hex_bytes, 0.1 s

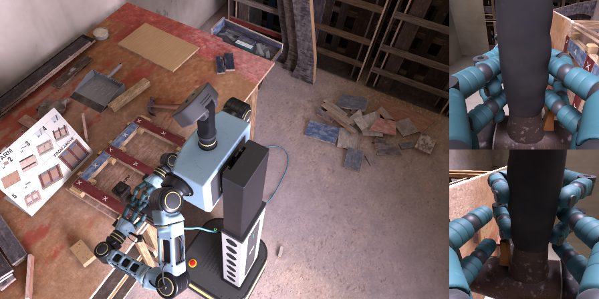R -360 1365 719, -51 19 -84, -10 -98 -16, 58, tips 18 -36 131, 19 38 131, -19 37 131, -19 -38 131. L -348 1357 704, 50 -2 87, 2 100 1, 33, tips 19 25 130, 19 -24 130, -19 -22 130, -19 25 130. Base. Camera 2382, -1 81 59, 100 1 0

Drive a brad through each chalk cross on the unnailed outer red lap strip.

8047E68068008008007BE8008008008008008008008008008008008007FE8298037FF8087A5D62800800800800800800800800800800800800800800800
